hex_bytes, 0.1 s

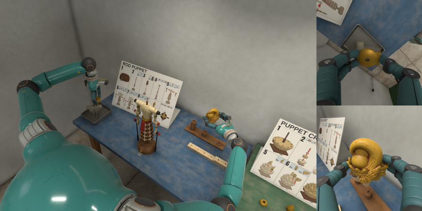R 330 806 779, -26 21 94, 96 -1 27, 71, tips 0 -49 145, 12 33 147, -12 45 147. L -318 830 916, 0 100 1, 7 1 -100, 39, tips 0 29 145, 12 -28 146, -12 -28 147. Base. Camera 991, 3 69 73, 100 -4 0

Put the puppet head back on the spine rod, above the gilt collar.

8DA79379D87B8017E68D88008008008008008008008008008B688874280580D87ECDA800800800800800800800800800800800800
